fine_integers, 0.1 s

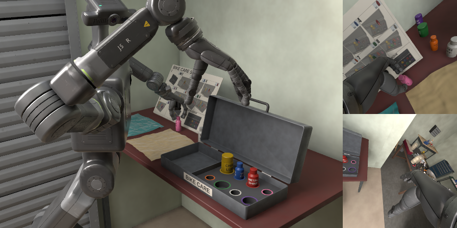R 315 -447 488, 0 0 -100, 100 0 0, 96, tips 15 -12 123, 21 106 124, 4 106 125, -13 107 122, -28 104 102. L 267 556 76, 5 -8 -100, -89 -45 -1, 38, tips 15 -20 125, 23 -73 125, 7 -73 125, -10 -41 66, -21 -39 60. Base. Camera 206 -1221 736, 1 94 -34, 100 -2 -2
31453,-44652,48777,22184,22199,0,9600,1493,-1203,12307,2112,10564,12424,394,10632,12533,-1255,10668,12163,-2816,10435,10223,26689,55570,7598,26365,-16201,1271,3812,1514,-2012,12477,2329,-7330,12546,685,-7318,12507,-961,-4062,6591,-2112,-3924,5967,0,0,0

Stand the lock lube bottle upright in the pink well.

31452,-44637,48782,22185,22198,7,9600,1492,-1200,12307,2112,10562,12425,393,10631,12533,-1256,10666,12164,-2816,10434,10224,26682,55562,7589,26366,-16195,1266,3082,1513,-2612,12477,2329,-6830,12546,585,-6818,12507,-964,-4066,6606,-2158,-3944,5922,1,-5,-2
